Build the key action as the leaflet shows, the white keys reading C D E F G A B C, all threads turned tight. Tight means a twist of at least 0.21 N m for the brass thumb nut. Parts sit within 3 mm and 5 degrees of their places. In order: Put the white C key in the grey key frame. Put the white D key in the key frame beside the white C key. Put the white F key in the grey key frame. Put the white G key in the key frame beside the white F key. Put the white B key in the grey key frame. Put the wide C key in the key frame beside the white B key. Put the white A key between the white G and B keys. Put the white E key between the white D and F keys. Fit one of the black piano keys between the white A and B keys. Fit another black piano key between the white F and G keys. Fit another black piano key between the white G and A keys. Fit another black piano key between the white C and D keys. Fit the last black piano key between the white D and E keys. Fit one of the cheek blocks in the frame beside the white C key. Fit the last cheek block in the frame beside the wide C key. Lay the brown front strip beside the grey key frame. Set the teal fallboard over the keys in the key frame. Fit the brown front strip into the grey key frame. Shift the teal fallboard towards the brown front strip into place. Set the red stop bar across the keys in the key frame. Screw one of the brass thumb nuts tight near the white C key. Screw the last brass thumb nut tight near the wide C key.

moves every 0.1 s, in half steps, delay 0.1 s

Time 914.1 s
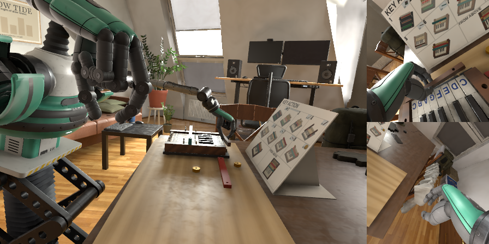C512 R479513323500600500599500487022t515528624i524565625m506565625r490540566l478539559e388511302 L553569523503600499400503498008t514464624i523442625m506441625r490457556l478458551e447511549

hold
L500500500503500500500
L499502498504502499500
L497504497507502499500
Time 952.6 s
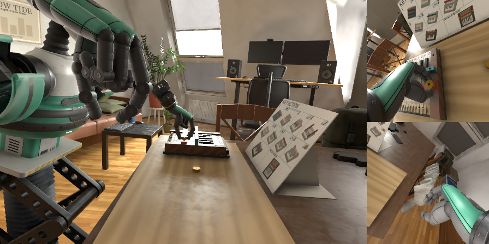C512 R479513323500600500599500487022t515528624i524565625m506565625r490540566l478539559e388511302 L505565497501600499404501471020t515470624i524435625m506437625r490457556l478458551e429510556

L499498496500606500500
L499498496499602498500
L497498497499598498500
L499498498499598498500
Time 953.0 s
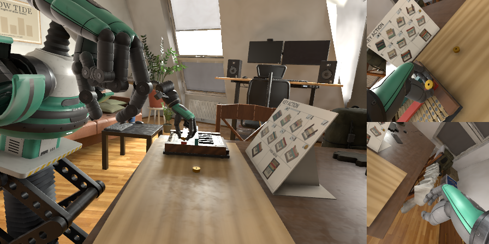C512 R479513323500600500599500487022t515528624i524565625m506565625r490540566l478539559e389511302 L505565497500600500409499540020t514470624i524435625m505436625r490457556l478458551e416510557

L499498498497598500500
L499498498497590500500
L499498498500576500500
L497496497500552500500
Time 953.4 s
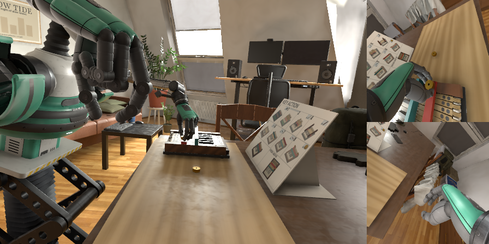C512 R479513323500600500599500487022t515528624i524565625m506565625r490540566l478539559e389511302 L505565497500600500450500587020t514470624i524435625m506437625r490457556l478458551e421509557

L497496497500526500500
hold
hold
hold
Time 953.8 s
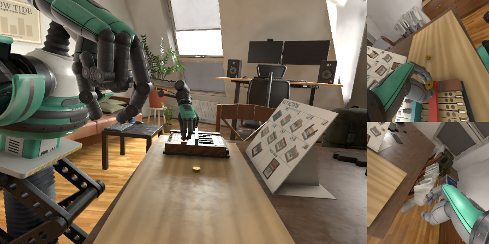C512 R479513323500600500599500487022t515528624i524565625m506565625r490540566l478539559e389511302 L505565497500600500466500594020t514471624i524435625m506437625r490457556l478458551e426510556

L496498498500520500500
L496496498500544500500
L497496500501572502500
L497496500501592502500
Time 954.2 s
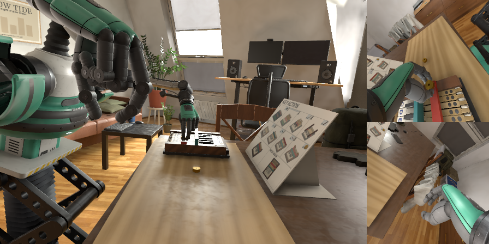C512 R479513323500600500599500487022t515528624i524565625m506565625r490540566l478539559e389511302 L505565497500600499485501599020t514471624i524435625m506437625r490457556l478458551e429510556

L496496501503602500500
L496496501502606499500
L496496501500606500500e582500460
L497496503501606502500
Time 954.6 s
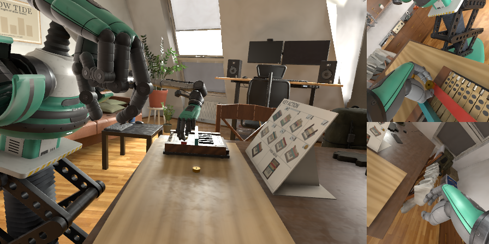C512 R479513323500600500599500487022t515528624i524565625m506565625r490540566l478539559e389511302 L505565496501600500552500585020t514471624i524435625m506437625r490457556l478458551e445511551

L497494503503606500500
L497496503503604500500
L497496503503590500500e542496466
L498496504503570500500t503487497m501503499
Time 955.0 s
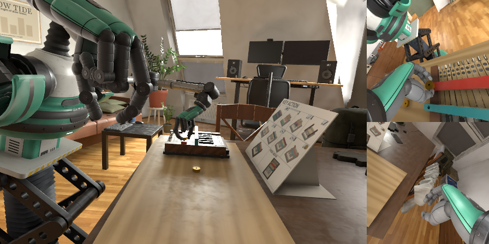C512 R479513323500600500599500487022t515528624i524565625m506565625r490540566l478539559e389511302 L505565496500600499595501530020t514471624i524436625m506437625r490457556l478458551e459511542

L498494504503540500500
L498496504503516500500
hold
hold
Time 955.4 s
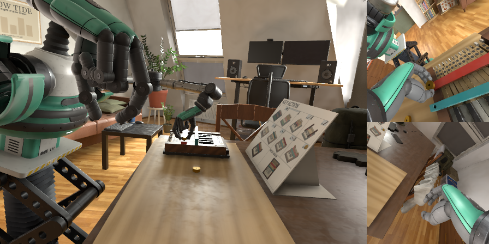C512 R479513323500600500599500487022t515528624i524565625m506565625r490540566l478539559e388511302 L505565496499600499600501505020t514471625i524436625m506437625r490457556l478458551e463511538

L498498501500500500500
hold
L498498501
hold
L500498500500500500500
hold
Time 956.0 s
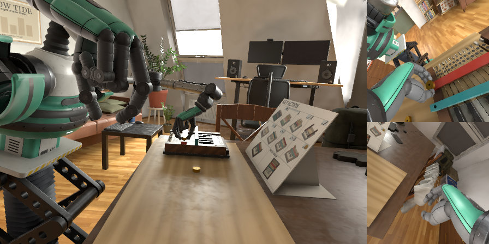C512 R479513323500600500599500487022t515528624i524565625m506565625r490540566l478539559e388511302 L505565496498600499600502505020t515471625i524436625m506437625r490457556l478458551e463511538

L498498501
hold
Lt501488497
L498498501502496499500t501494499i499503500m500502500
L498496504503490497500t500501500i500499500m500499500
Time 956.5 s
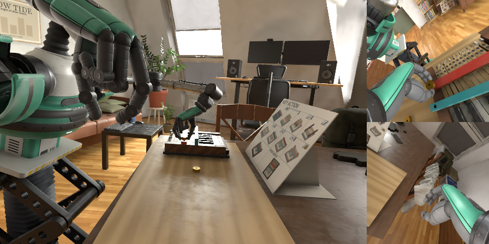C512 R479513323500600500599500487022t515528624i524565625m506565625r490540566l478539559e388511302 L505565496498600499600502505020t515471625i524435625m506437625r490457556l478458551e463511538

L498494507505478496500
L500496506503462497500t501501500i500498500m500498500
L501498504500438497500t501501500i500497500m500498500
L501500504500412497500t501503500i500496500m500497500
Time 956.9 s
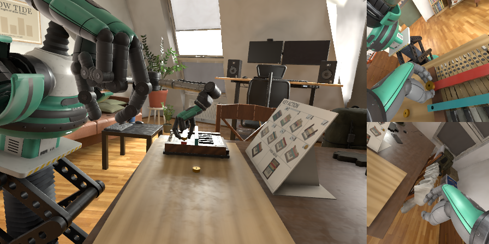C512 R479513323500600500599500487022t515528624i524565625m506565625r490540566l478539559e388511302 L505564497500600501597500524025t515474625i524434625m506434626r490457556l478458551e461511540

L498500504499394498500i500498500m500497499
L497498503499384498500
L498498501499382498500i500501500m500500499
L498498501499380498500m500501500
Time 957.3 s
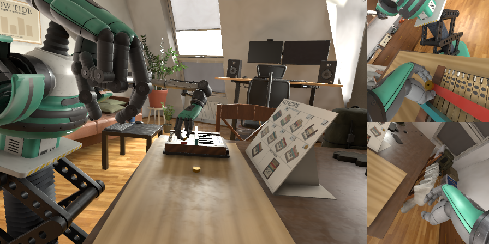C512 R479513323500600500599500487022t515528624i524565625m506565625r490540566l478539559e388511302 L505564497501600502557498582031t515476625i524431625m506430625r490457556l478458551e450512548

L497500500496380498500
L497500500497378497500
L497500500499382498500
Re498500501 L500498500499386498500m500502500e414492514
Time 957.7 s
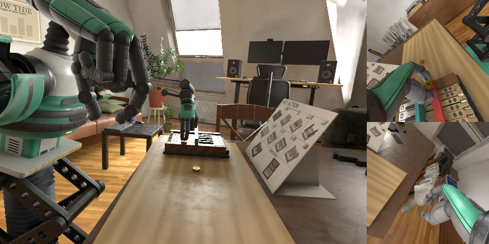C512 R479513323500600500599500487022t515528624i524565625m506565625r490540566l478539559e388511302 L505564497500600502478498598030t515476625i524432625m507430625r490457556l478458551e431510555

L502498499497392497500
L500498497497400497500
L497500497499406498500
L499500498499408498500
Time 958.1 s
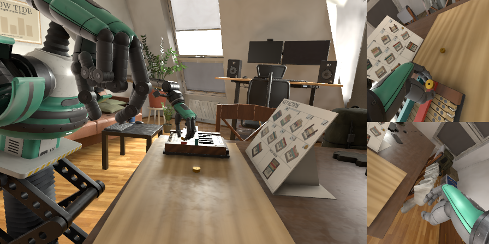C512 R479513323500600500599500487022t515528624i524565625m506565625r490540566l478539559e388511302 L505564497500600501419499559030t515476625i524431625m507431625r490457556l478458551e417508557

L499500498499406498500
L502500499500400497500
L502500499502392499500
L502500499502390499500
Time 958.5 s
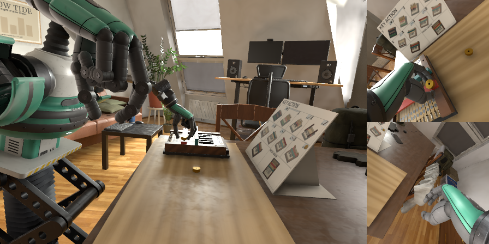C512 R479513323500600500599500487022t515528624i524565625m506565625r490540566l478539559e388511302 L505564497501600500400501496030t515476625i524431625m507432625r490457556l478458551e419507557

L502498499500404500500
L502498499500430500500m500499500r500502503l500502503e582508479
L500500500501462502500i500499500r500503504l500501503
Lr500502506l501502506
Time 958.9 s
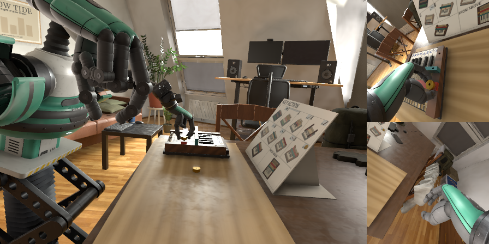C512 R479513323500600500599500487022t515528624i524565625m506565625r490540566l478539559e388511302 L505564497502600500419501441030t515476625i524432625m507432625r490458558l478459552e436511554

Lm500499500l500501503
Lr500501503l500500503
Lt500497500i500501500m500502500r500500504l501501503
L500500500501504502500t500493500i500505500m500505500
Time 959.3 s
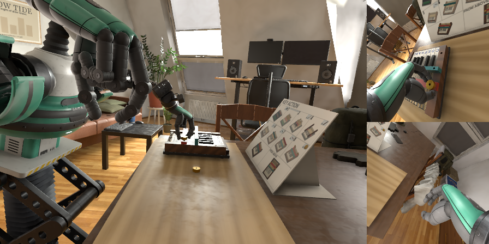C512 R479513323500600500599500487022t515528624i524565625m506565625r490540566l478539559e388511302 L505564497501600500420501439031t515476625i524431625m507431625r490460563l478460557e438510553

L500500500501510502500m500505500
L500500500500524500500t500494500i500505500m500505500
L500502500498542501500t500497499i500501500m500501500
L499502498498568501500t500493497i499502499m500502498r500500499
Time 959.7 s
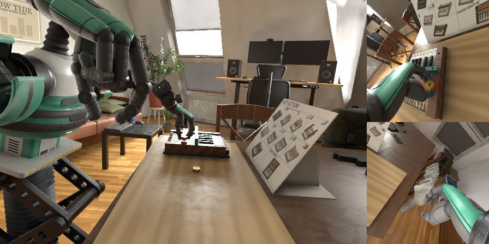C512 R479513323500600500599500487022t515528624i524565625m506565625r490540566l478539559e388511302 L505564497500600501414501449022t516472625i524435626m507435626r490460566l479461559e436510554

L499502498498590501500t500488497i499504499m499504498r500500497l500500498
L497502500498602501500t500487497i499505499m499506498l501500497
L498500501498602501500t500489497m500506498r500500497
L498500501497600500500t499490497i499506498r500500497l501499497
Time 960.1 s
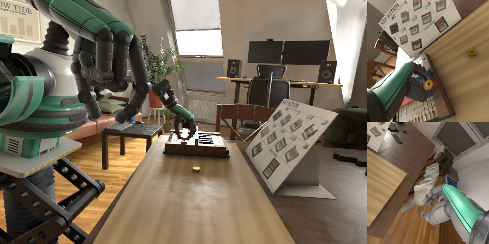C512 R479513323500600500599500487022t515528624i524565625m506565625r490540566l478539559e388511302 L505565497499600501400499507020t516469624i524434626m506434625r490460563l479461557e422509557

L501500502496598498500r500500497
L501500502496596498500
L501498502497598500500i500505499r500500497l500500498
L501498502497602500500
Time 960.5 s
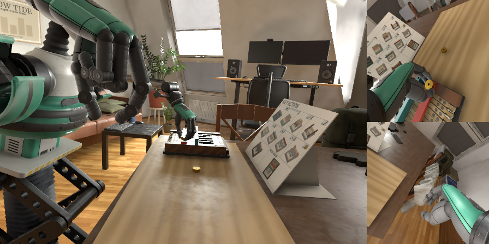C512 R479513323500600500599500487022t515528624i524565625m506565625r490540566l478539559e388511302 L505565497499600501426499567020t516470624i523435625m506435625r491460560l480460554e417508557

L501498502497608500500
L501498502498616501500r499499498l500499498
L500498500498620501500
L500498500498620501500e606506466
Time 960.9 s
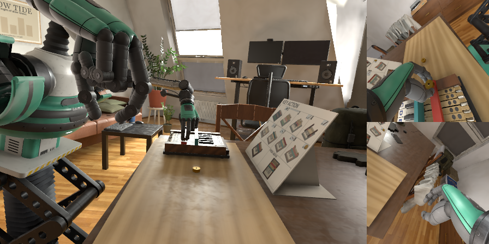C512 R479513323500600500599500487022t515528624i524565625m506565625r490540566l478539559e388511302 L505565497500600501493499600020t516470624i524435625m506434625r490460557l479460552e430509556

L500498500498620501500r500498499l500499499
L502498499500620500500
L502498499501620502500
L502498499501620502500
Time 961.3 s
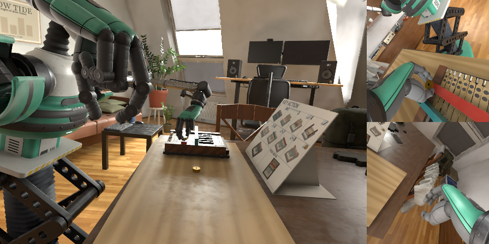C512 R479513323500600500599500487022t515528624i524565625m506565625r490540566l478539559e388511302 L506565497500600500569500573020t515470624i524435625m506434625r490458556l478459551e449511548

L500498500501608502500
L500498500500590500500e542496466
L500498500500560500500
hold
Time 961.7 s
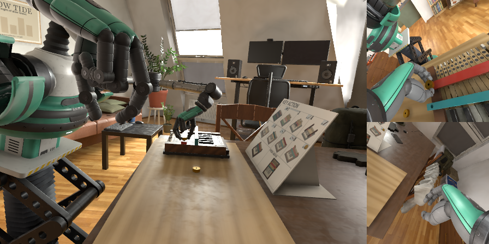C512 R479513323500600500599500487022t515528624i524565625m506565625r490540566l478539559e388511302 L506565496500600500599500511020t515470624i524435625m506434625r490458556l478459551e462512539

hold
L498498501501500502500
hold
Lt501493498i499503499m500505498
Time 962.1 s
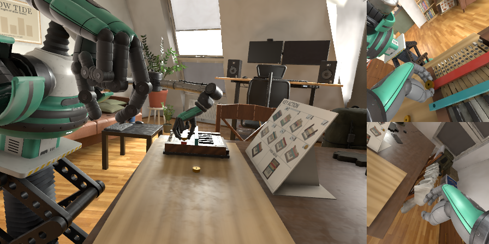C512 R479513323500600500599500487022t515528624i524565625m506565625r490540566l478539559e388511302 L506565496499600500600501505020t515470624i524435625m506434625r490458556l478459551e463511538

L498496501502496499500t500498500i500501500m500501500
L498496501500486497500t500501500i500499500m500499500
L498498501499470498500t500501500i500498500m500498500
L498498501499452498500t500501500i500498500m500498500
